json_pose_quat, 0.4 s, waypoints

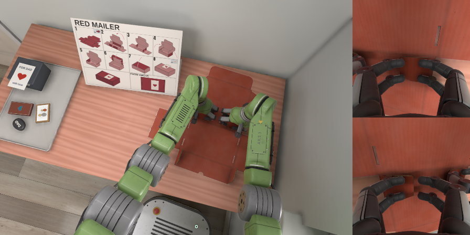R 640 -61 20, -1 21 -98, -1 98 21, 24, tips 18 -19 132, 18 21 131, -18 21 131, -18 -21 131. L 641 60 8, 1 -22 -98, 0 98 -22, 25, tips 19 21 130, 18 -20 130, -18 -20 130, -18 21 131. Base. Camera 304 70 981, 28 9 -96, 34 -94 1
{"right": {"position": [0.640, -0.061, 0.020], "rotation": [0.003, 0.004, -0.995, -0.104], "gripper": 0.024, "thumb": [0.018, -0.019, 0.132], "index": [0.018, 0.021, 0.131], "middle": [-0.018, 0.021, 0.131], "ring": [-0.018, -0.021, 0.131]}, "left": {"position": [0.641, 0.060, 0.008], "rotation": [0.005, -0.002, 0.994, -0.109], "gripper": 0.025, "thumb": [0.019, 0.021, 0.130], "index": [0.018, -0.020, 0.130], "middle": [-0.018, -0.020, 0.130], "ring": [-0.018, 0.021, 0.131]}, "base": [0.000, 0.000, 0.000]}

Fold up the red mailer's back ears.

{"right": {"position": [0.641, -0.064, 0.007], "rotation": [0.001, 0.004, -0.994, -0.106], "gripper": 0.026, "thumb": [0.019, -0.021, 0.132], "index": [0.018, 0.020, 0.131], "ring": [-0.018, -0.020, 0.131]}, "left": {"position": [0.638, 0.061, -0.003], "rotation": [0.001, -0.001, 0.994, -0.113], "gripper": 0.032, "thumb": [0.019, 0.027, 0.135], "middle": [-0.018, -0.021, 0.130], "ring": [-0.018, 0.027, 0.135]}}
